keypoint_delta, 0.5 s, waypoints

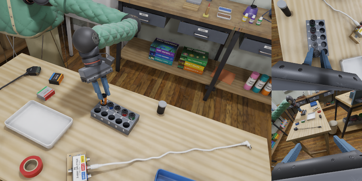R -907 418 605, 83 47 -29, -35 5 -93, 110. L -66 550 541, 32 89 -33, -72 0 -69, 24. Camera 634, 7 69 72, 99 -10 0

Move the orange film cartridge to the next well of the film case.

R500500500500499500500499500 L500507500507500506492500492
